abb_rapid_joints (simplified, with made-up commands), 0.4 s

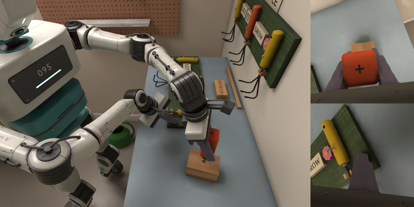R joints 80 -4 -97 79 -122 53 -62, 496 215 896, 37 47 -80, -29 -77 -58, 0. L joints 89 5 -76 51 63 -86 53, 679 65 1008, 37 5 -93, 15 -99 1, 42. Torso joints 376. Base. Camera 676 -282 1545, -33 62 -71, 90 43 -5
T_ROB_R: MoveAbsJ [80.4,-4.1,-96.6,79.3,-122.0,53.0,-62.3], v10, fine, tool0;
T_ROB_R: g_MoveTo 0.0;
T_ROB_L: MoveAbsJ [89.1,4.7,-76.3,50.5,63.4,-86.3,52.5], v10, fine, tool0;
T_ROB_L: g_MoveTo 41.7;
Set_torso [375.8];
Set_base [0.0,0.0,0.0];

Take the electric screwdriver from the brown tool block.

T_ROB_R: MoveAbsJ [80.1,-4.4,-96.9,78.7,-122.0,53.0,-62.5], v10, fine, tool0;
T_ROB_L: MoveAbsJ [97.2,1.4,-72.0,43.0,65.4,-92.9,47.6], v300, fine, tool0;
T_ROB_L: g_MoveTo 31.6;
Set_base [0.1,0.0,0.0];
